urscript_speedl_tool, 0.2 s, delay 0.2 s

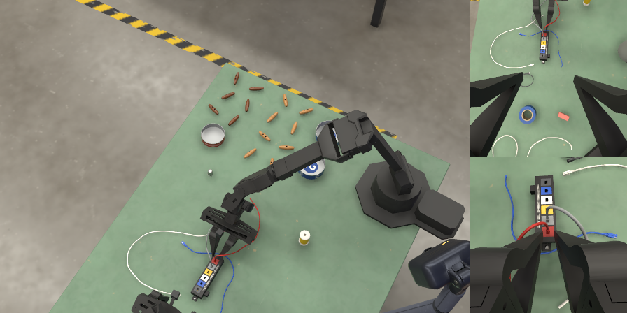R -54 1806 735, -33 77 -55, -87 -2 48, 14. L -135 1617 523, 23 85 48, 88 4 -48, 66. Camera 1842, 0 87 50, 100 0 0

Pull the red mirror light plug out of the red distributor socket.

speedl(in_tool([0.008, 0.011, 0.007, -0.01, 0.01, 0.01]), a=5) # right
rq_move(199) # right
speedl(in_tool([0.000, 0.000, 0.000, 0.00, 0.00, 0.00]), a=5) # left
rq_move(0) # left
